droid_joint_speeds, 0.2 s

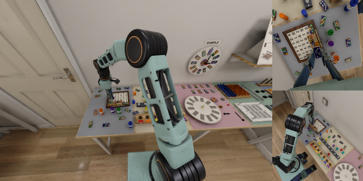R joints -19 38 22 88 -15 58 -44, 483 305 961, -1 0 -100, -100 2 1, 23. Torso joints 361. Base. Head -3 45. Camera 1 131 1500, 71 -4 -71, -5 -100 0

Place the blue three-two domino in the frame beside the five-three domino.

[0.08, 0.42, -0.02, -0.48, -0.14, 0.07, -0.43, 0.85, 0.000, 0.000, 0.000, 0.00, 0.00, 0.00]
